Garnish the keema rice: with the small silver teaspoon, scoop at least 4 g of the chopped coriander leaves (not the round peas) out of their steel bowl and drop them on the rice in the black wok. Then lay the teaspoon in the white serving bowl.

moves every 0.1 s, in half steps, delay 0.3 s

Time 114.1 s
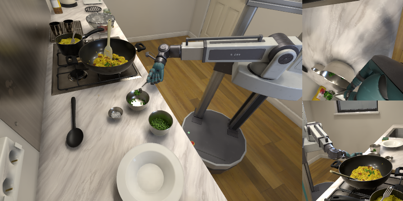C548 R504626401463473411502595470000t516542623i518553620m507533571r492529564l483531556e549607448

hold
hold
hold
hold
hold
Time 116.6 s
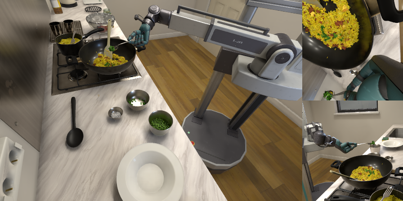C548 R475590439442483420507597475000t516542623i518553620m507533571r492529564l483531556e528572475

R446502564516508495500
R447506553534502489500
R452510539553496487500
R463510524563488497500
R471508512564480509500
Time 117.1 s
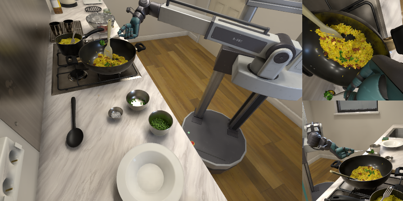C548 R459592457438500422512599491000t516542623i517553620m507533571r492529564l483531556e513566487

R481504502559472521500
R488502497551464531500
R491500494548460536500
R492500493548458536500
R492500493548458536500
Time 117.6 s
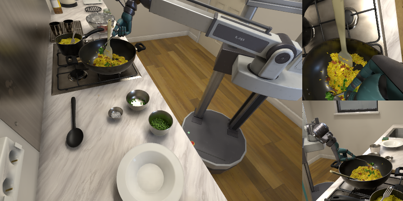C548 R452595461450535421499591541000t516542623i517553620m507533571r492529564l483531556e504557481

R492500493546458538500
R495498494545458539500
R495498494544458537500
R496496491541456537500
R497496490541454537500
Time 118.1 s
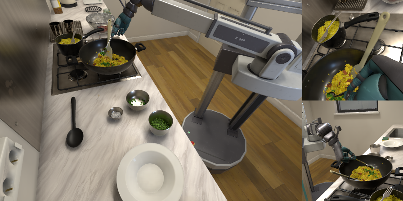C548 R450596461466556424449557564000t516542623i517553620m507533571r492529564l483531556e507558474

R497494490541454537500
R497494490538452536500
R499494488538452536500
R499494488539452535500
R499494488539452535500
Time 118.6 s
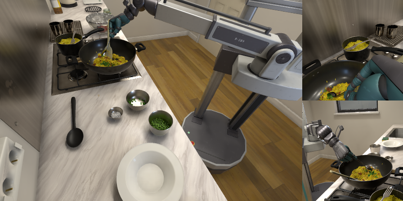C548 R449596460474573437412509546000t516542623i517553620m507533571r492529564l483531556e512562473

R500496490539450535500
R500496490537452535500
R500496490534456532500
R501496492528466527500
R501496492519476518500
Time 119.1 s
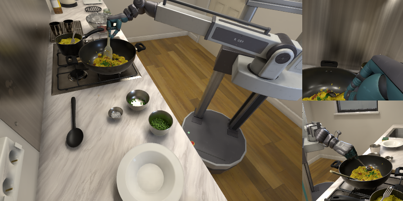C548 R448596458472585456406466493000t516542623i517553620m507533571r492529564l483531556e511566477

R501498494510488510500
hold
hold
hold
hold
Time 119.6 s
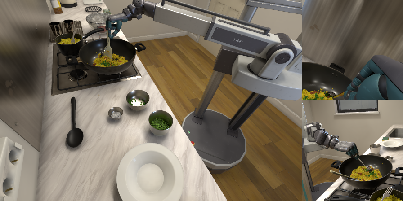C548 R448595457467587464416455469000t516542623i517553620m507533571r492529564l483531556e510567479

hold
hold
hold
R502492496493512490500
R502486496484526479500
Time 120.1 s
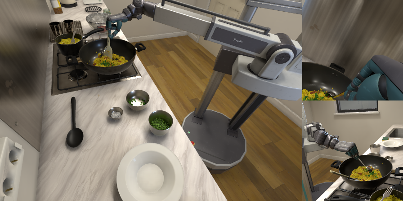C548 R448595457467587464416455470000t516542623i517553620m507533571r492529564l483531556e510567479

R502480496477538473500
R500478497472546466500
R502478499469552463500
R503476498469554463500
R505476494468554461500
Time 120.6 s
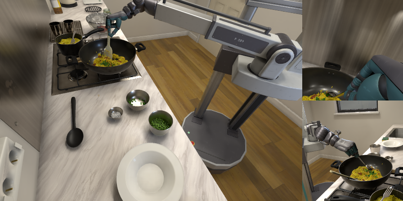C548 R448592457474587457404472500000t516542623i517553620m507533571r492529564l483531556e511561474

R507478490470552460500
R514476482470552460500
R521476474470554460500
R523474470471554459500
R526476468471552459500
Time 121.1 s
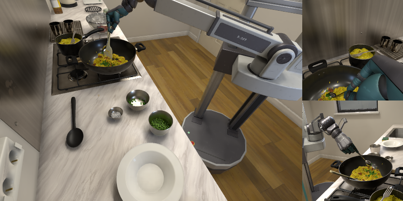C548 R450587455480581445412510546000t516542623i517553620m507533571r492529564l483531556e510552467

R530476460471552459500
R536478452474552459500
R550484434481544465500
R561492418486536468500
R565496407489528473500t504528485
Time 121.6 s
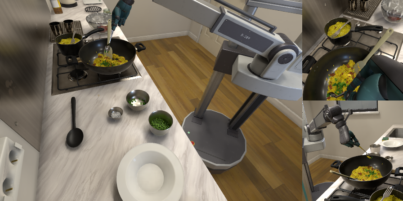C548 R457580447478572434456553572000t516542623i517553620m507533571r492529564l483531556e508539457

R566500405495524476500
R567502406496522478500
R565502407494520479500
R566510412496520478500
R565524417496518478500
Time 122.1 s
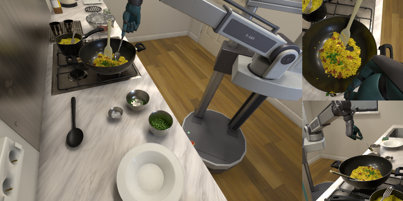C548 R475579422474571435499567574000t516542623i517553620m507533571r492529564l483531556e516533432

R561544431497514480500
R554562446501508482500
R552570456502506483500
R548568461501506484500
R539554468500504487500
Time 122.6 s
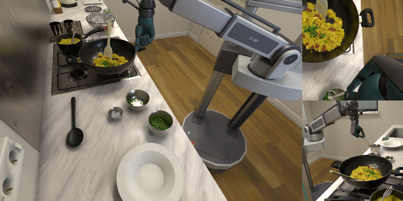C548 R492588403477575438523566572000t516542623i517553620m507533571r492529564l483531556e524540415

R527540477501502492500
R515520486
R505506494500500497500
hold
hold
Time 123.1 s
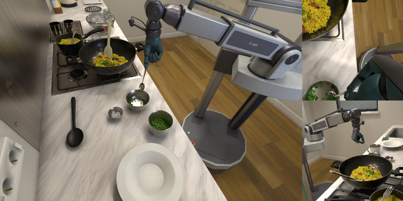C548 R501601397482578440531563571000t516542623i517553620m507533571r492529564l483531556e529551409

hold
hold
R498500497
hold
hold
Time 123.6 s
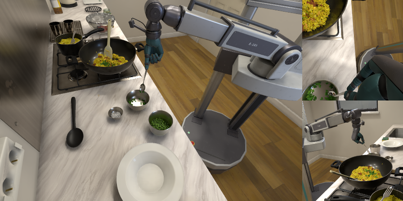C548 R501601397483578440532563571000t516542623i517553620m507533571r492529564l483531556e529551409

hold
hold
hold
hold
R488516494505508496500
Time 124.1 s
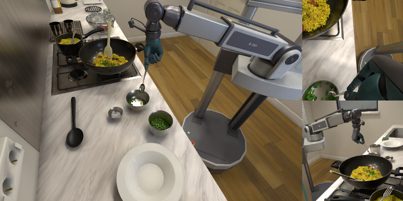C548 R501601397483578440532563571000t516542623i517553620m507533571r492529564l483531556e528551409

R476532491508516494500
R472538489510518493500
R476538491510516493500
R485536497
R494534502
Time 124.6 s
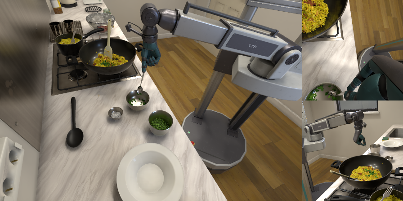C548 R497607396480581445541558571000t516542623i517553620m507533571r492529564l483531556e523555405

R500528503
R500524500
R491520502489500506500
R484518502478498511500
R483518498477488515500
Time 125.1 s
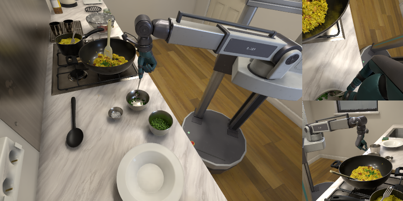C548 R494616396480583447544555570000t516542623i517553620m507533571r492529564l483531556e520563405

R484516492483476518500
R486512491491470517500
R489508488493468518500
R492504486495466516500
R495502486498470514500
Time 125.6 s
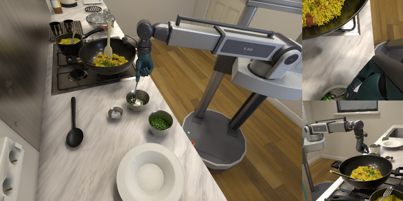C548 R490620395480570431525572565000t516542623i517553620m507533571r492529564l483531556e521568412

R507498487502494503500
R523494487504518492500
R530490490503530488500
R531488491503534485500
R531488491502534483500
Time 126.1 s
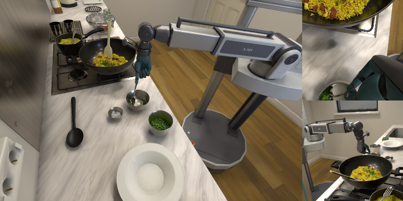C548 R491620392484568428513573567000t516542623i517553620m507533571r492529564l483531556e524569411

R528492491503530485500
R520502493503522490500
R510510493502516496500
R496510485497508500500
R486508478494504502500
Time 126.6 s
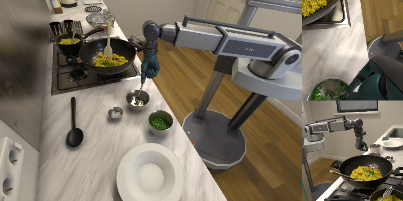C548 R498618391474572436539569562000t516542623i517553620m507533571r492529564l483531556e528566408

R485504477491504504500
R488502481488504507500
R494504492483504511500
R498506501478502514500
R503510508475500514500
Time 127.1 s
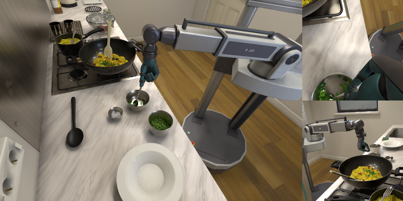C548 R495620386468567433542573554000t516542623i517553620m507533571r492529564l483531556e528569406

R508514511475500514500
R508514511478500514500
R507514510480500513500
R506518511481500512500
R506518511481500512500
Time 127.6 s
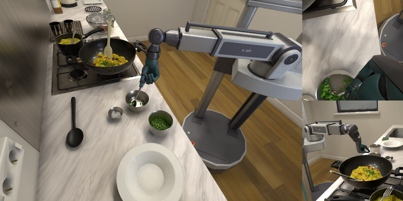C548 R496622388460549422533587537000t516542623i517553620m507533571r492529564l483531556e534574415

R507516510480500510500
R508516507480500510500
R506518508481500512500
R505518506480500513500
R504520505480500513500
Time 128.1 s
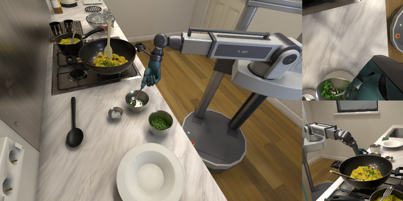C548 R498627391456527414522596518000t516542623i517553620m507533571r492529564l483531556e542586427

R504520505477500513500
R506518505477500513500
R509514508475500514500
R510508510475500514500
R511502514477498515500
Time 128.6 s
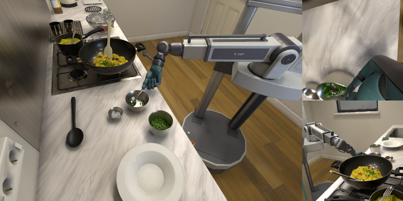C548 R498631393454505411512599500000t516542623i517553620m507533571r492529564l483531556e546596433

R512494516480494513500
R512488519482492509500
R508478514483492508500
R504474509488492507500
R502482503494494505500
